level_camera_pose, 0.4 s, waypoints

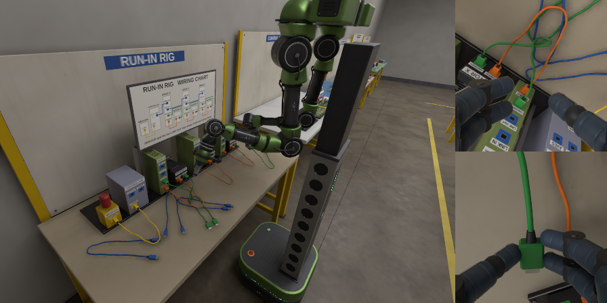R 203 754 1389, -6 99 10, -84 0 -54, 16, tips 0 -17 145, 12 17 146, -12 16 147. L -115 600 856, -29 91 30, -19 26 -95, 31, tips 0 24 145, 12 -23 147, -12 -23 146. Base. Camera 843, 2 50 87, 100 -5 0
R551688597494599510416500446016t500500500i500500500m500500500 L471650464471591530481526405031t500500500i500500500m500500500 B500500500

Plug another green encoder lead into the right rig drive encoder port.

R525684581489599507440499420001t500516494i500487495m500486495 L471650464471591530481526405030
